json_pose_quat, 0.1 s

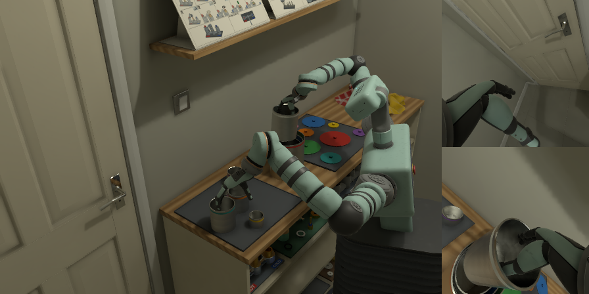R 459 -258 297, -3 -2 -100, 86 -51 -2, 79, tips 28 5 106, 19 99 100, 4 95 106. L 472 466 365, 0 0 -100, -80 -61 0, 81, tips 13 10 103, 18 -89 104, 3 -90 105. Base. Camera 119 1462 1168, 31 -81 -50, -94 -33 -6
{"right": {"position": [0.459, -0.258, 0.297], "rotation": [0.000, -0.869, -0.495, 0.016], "gripper": 0.079, "thumb": [0.028, 0.005, 0.106], "index": [0.019, 0.099, 0.100], "middle": [0.004, 0.095, 0.106]}, "left": {"position": [0.472, 0.466, 0.365], "rotation": [0.001, 0.896, -0.444, 0.001], "gripper": 0.081, "thumb": [0.013, 0.010, 0.103], "index": [0.018, -0.089, 0.104], "middle": [0.003, -0.090, 0.105]}, "base": [0.000, 0.000, 0.000]}

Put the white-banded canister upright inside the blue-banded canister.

{"right": {"position": [0.454, -0.258, 0.291], "rotation": [0.000, -0.868, -0.495, 0.041], "gripper": 0.081, "thumb": [0.032, -0.028, 0.093], "index": [0.020, 0.112, 0.090], "middle": [-0.001, 0.112, 0.097]}}
